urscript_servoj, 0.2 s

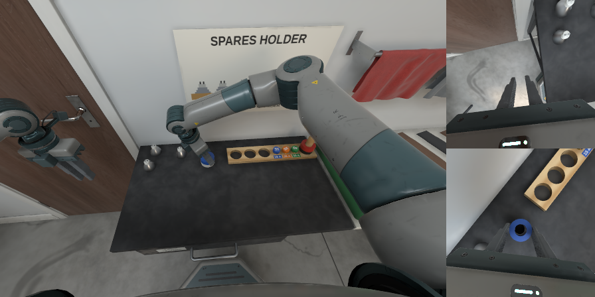R joints 91 0 -112 91 -99 84 -28, 577 34 837, 16 -26 -95, -86 -51 0, 59. L joints 85 78 -91 121 86 -84 41, 467 446 913, 1 -1 -100, -4 -100 1, 26. Torso joints 703. Base. Head -4 50. Camera 132 -2 1423, 64 -5 -77, -7 -100 0
servoj([1.5818, 0.0074, -1.9523, 1.5820, -1.7297, 1.4606, -0.4969]) # right
rq_move(138) # right
servoj([1.4757, 1.3566, -1.5891, 2.1043, 1.4940, -1.4677, 0.7110]) # left
rq_move(204) # left
set_torso([0.703])
set_base([0.000, 0.000, 0.0000])
set_head([-0.0687, 0.8715])

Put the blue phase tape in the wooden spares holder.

servoj([1.6024, 0.0168, -1.9395, 1.5967, -1.7134, 1.4729, -0.5000]) # right
rq_move(145) # right
